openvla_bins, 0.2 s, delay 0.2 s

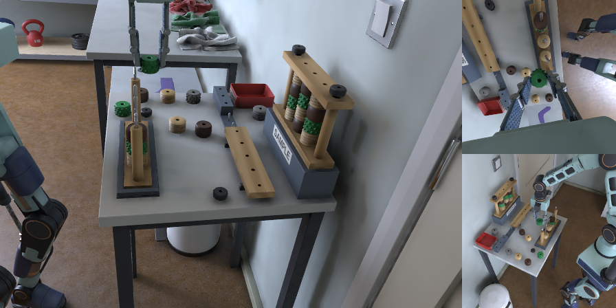R -180 -218 855, -11 81 57, -96 7 -29, 41. Camera 541, 11 -82 -57

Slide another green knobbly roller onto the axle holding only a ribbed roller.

127 129 128 128 128 128 56
